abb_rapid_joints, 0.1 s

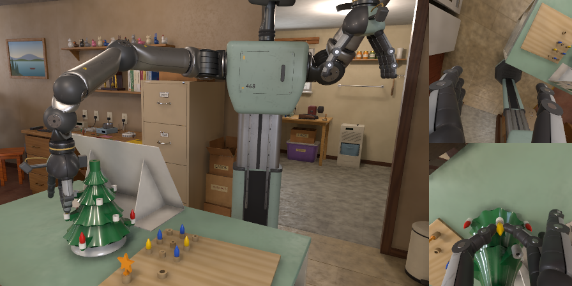R joints 97 49 -129 56 -66 20 -122, 582 -547 133, -2 -3 -100, -74 -67 4, 9, tips 0 -15 145, 23 89 140, 0 12 146, -23 79 145. L joints 151 24 -133 97 -74 52 -121, 511 195 502, 0 0 -100, 0 -100 0, 126, tips 0 76 145, 23 -74 147, 0 -74 147, -23 -74 147. Torso joints 876. Base. Camera 1304 -83 471, -98 -9 -20, -9 100 2
T_ROB_R: MoveAbsJ [97.2,48.8,-128.6,55.7,-65.7,20.3,-122.0], vmax, fine, tool0;
T_ROB_R: g_MoveTo 9.3;
T_ROB_R: Set_thumb [0.0,-15.2,144.6];
T_ROB_R: Set_index [23.0,88.5,140.4];
T_ROB_R: Set_middle [0.0,11.8,146.5];
T_ROB_R: Set_ring [-23.0,78.9,145.0];
T_ROB_L: MoveAbsJ [151.3,23.9,-132.9,97.4,-74.0,51.7,-120.7], vmax, fine, tool0;
T_ROB_L: g_MoveTo 126.1;
T_ROB_L: Set_thumb [0.0,75.7,144.9];
T_ROB_L: Set_index [23.0,-74.0,146.6];
T_ROB_L: Set_middle [0.0,-74.0,146.6];
T_ROB_L: Set_ring [-23.0,-74.0,146.6];
Set_torso [875.9];
Set_base [0.0,0.0,0.0];

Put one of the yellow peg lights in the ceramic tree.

T_ROB_R: MoveAbsJ [94.6,49.1,-124.6,54.4,-66.9,18.3,-123.5], vmax, fine, tool0;
T_ROB_R: g_MoveTo 10.4;
T_ROB_R: Set_thumb [0.0,-16.2,144.6];
T_ROB_R: Set_index [23.0,88.8,140.4];
T_ROB_R: Set_middle [0.0,12.6,146.2];
T_ROB_R: Set_ring [-23.0,78.5,145.2];
T_ROB_L: MoveAbsJ [151.2,24.0,-132.9,97.6,-73.9,51.6,-120.5], vmax, fine, tool0;
Set_torso [877.0];
Set_base [0.1,-0.1,0.0];
